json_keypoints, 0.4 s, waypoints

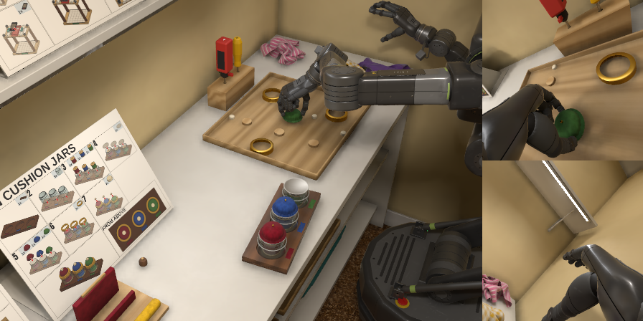R 412 -322 181, 89 -22 -41, 44 9 90, 96, tips 15 -12 123, 21 106 124, 4 106 125, -13 107 122, -28 104 102. L 552 94 32, 0 0 -100, -87 -49 0, 30, tips 16 -14 125, 15 -76 125, 6 -44 66, -10 -41 60, -21 -40 54. Base. Camera 43 1491 1025, 34 -70 -63, -90 -44 0
{"right": {"points": [305.4, -295.6, 230.5, 386.4, -327.4, 129.5, 436.9, -317.0, 233.4], "thumb": [14.9, -12.1, 123.0], "index": [21.1, 105.7, 124.2], "middle": [4.0, 106.4, 125.3], "ring": [-12.5, 106.7, 121.6], "little": [-28.2, 104.4, 102.2]}, "left": {"points": [551.4, 94.0, 152.4, 529.7, 81.7, 32.4, 573.8, 106.2, 32.5], "thumb": [15.5, -14.2, 124.6], "index": [14.5, -75.6, 125.2], "middle": [6.3, -43.5, 66.5], "ring": [-9.6, -41.0, 59.7], "little": [-21.2, -40.3, 54.5]}, "base": [0.0, 0.0, 0.000]}

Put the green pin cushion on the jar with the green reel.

{"right": {"points": [305.5, -296.1, 232.1, 385.6, -326.8, 130.0, 437.2, -316.9, 233.5], "thumb": [14.9, -12.0, 123.1], "index": [21.1, 105.6, 124.3], "ring": [-12.6, 106.7, 121.6]}, "left": {"points": [547.2, 104.5, 234.0, 532.0, 95.8, 113.9, 563.2, 113.2, 114.0], "thumb": [15.8, -19.5, 123.6], "index": [15.3, -70.6, 125.0], "middle": [6.3, -43.5, 66.1], "ring": [-9.7, -41.2, 59.2], "little": [-20.9, -40.3, 54.5]}, "base": [0.1, -0.8, -0.001]}
